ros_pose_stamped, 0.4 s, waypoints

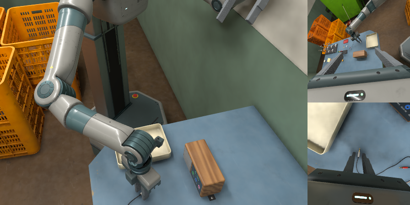R 598 -593 15, 0 0 -100, 97 -24 0, 26. L 641 -162 466, -11 -74 -66, -78 47 -40, 128. Camera 856 -894 834, -40 58 -71, 82 57 0
right_pose: {position: {x: 0.5984, y: -0.5930, z: 0.0150}, orientation: {x: 0.786, y: 0.618, z: 0.000, w: 0.001}}
right_gripper: {position: 0.0260}
left_pose: {position: {x: 0.6410, y: -0.1618, z: 0.4664}, orientation: {x: 0.379, y: -0.829, z: 0.346, w: 0.223}}
left_gripper: {position: 0.1280}

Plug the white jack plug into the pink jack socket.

right_pose: {position: {x: 0.5976, y: -0.5928, z: 0.0117}, orientation: {x: 0.787, y: 0.617, z: 0.000, w: -0.001}}
right_gripper: {position: 0.0140}
left_pose: {position: {x: 0.6414, y: -0.1618, z: 0.4661}, orientation: {x: 0.379, y: -0.829, z: 0.346, w: 0.223}}
